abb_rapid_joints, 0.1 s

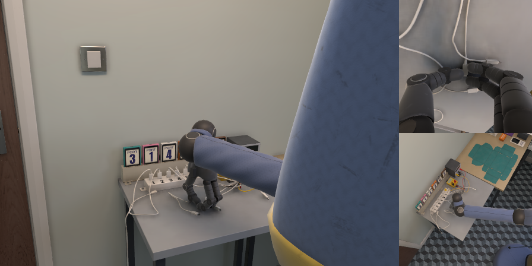R joints 20 10 -8 76 68 -103 114, 763 -380 5, 0 0 -100, -100 -4 0, 4, tips 0 -15 158, 15 12 160, -15 11 160. Torso joints 936. Base. Camera 47 349 602, 67 -67 -31, -70 -72 4
MoveAbsJ [19.9,9.9,-7.7,76.1,68.0,-102.9,114.1], vmax, fine, tool0;
g_MoveTo 4.0;
Set_thumb [0.0,-14.8,158.4];
Set_index [15.2,12.5,160.0];
Set_middle [-15.2,11.0,159.6];
Set_torso [936.0];
Set_base [0.0,0.0,0.0];

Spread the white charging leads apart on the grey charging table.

MoveAbsJ [19.9,9.8,-7.6,76.1,68.0,-102.8,114.0], vmax, fine, tool0;
g_MoveTo 0.0;
Set_thumb [0.0,-6.8,153.4];
Set_index [15.2,4.5,156.0];
Set_middle [-15.2,5.4,157.0];
Set_base [0.2,-0.1,0.0];
